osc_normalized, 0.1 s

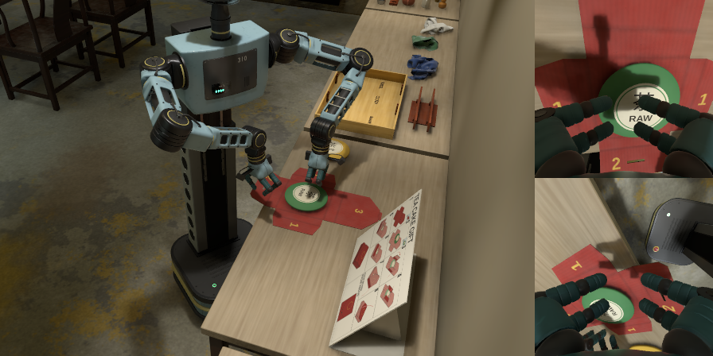R 332 4 84, 12 15 -98, -97 -18 -14, 36, tips 19 -26 111, 19 26 111, -19 26 111, -19 -26 111. L 359 206 52, 9 -9 -99, 63 -77 12, 27, tips 19 23 109, 19 -20 108, -19 -20 108, -19 20 108. Base. Camera 1393 -669 1157, -65 42 -63, 53 85 2

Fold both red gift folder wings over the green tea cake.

[0.044, -0.002, -0.008, 0.004, 0.054, -0.092, 0.36, 0.000, 0.000, 0.000, 0.000, 0.000, 0.000, 0.000, 0.000, 0.000, 0.000, 0.000, 0.000, -0.023, 0.043, 0.004, -0.030, -0.022, -0.001, 0.35, 0.000, 0.000, 0.000, 0.000, 0.000, 0.000, 0.000, 0.000, 0.000, 0.000, 0.000, 0.000, 0.000, 0.000, 0.000]
